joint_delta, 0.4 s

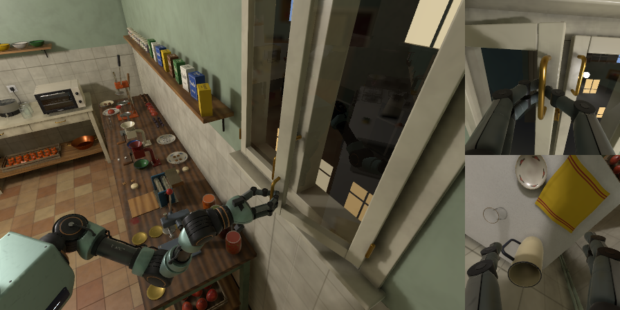R joints 57 0 59 0 -116 -90, 657 -237 252, 0 0 -100, 0 100 0, 126, tips 0 -75 146, 12 74 147, -12 74 147. L joints 64 5 91 -44 -73 -71, 701 437 679, 70 72 0, -72 70 0, 0, tips 0 9 144, 12 -8 146, -12 -8 146. Torso joints 886. Camera 744 -88 1204, -24 77 -59, 96 29 -2

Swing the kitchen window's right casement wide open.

R500501501501500500500 L488362533355487483500t500501499i500502500m500502499
